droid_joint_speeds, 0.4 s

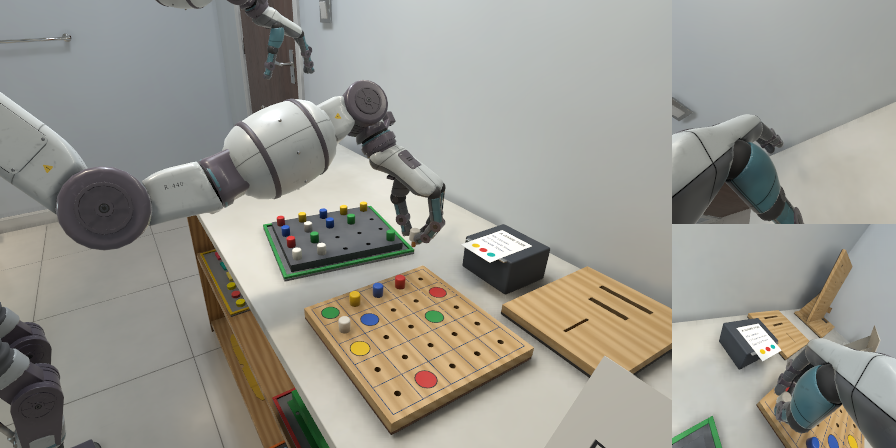R joints 42 28 -1 73 -9 -91 65, 742 -610 115, 0 1 -100, 21 -98 -1, 10, tips 22 43 152, 33 72 154, 9 75 154. L joints 102 22 -95 76 59 -65 63, 879 -3 341, 0 0 -100, -100 0 0, 119, tips 22 14 152, 30 -130 154, 6 -130 154. Torso joints 549. Camera 174 -1078 512, 55 69 -47, 77 -64 -3

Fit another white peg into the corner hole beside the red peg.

[-0.05, 0.07, 0.03, -0.09, 0.05, 0.10, 0.03, 1.00, 0.000, 0.000, 0.000, 0.000, 0.000, 0.000, 0.000, 0.000, 0.000, 0.00, 0.00, 0.00, 0.00, 0.00, 0.00, 0.00, 0.00, 0.000, 0.000, 0.000, 0.000, 0.000, 0.000, 0.000, 0.000, 0.000, 0.001]
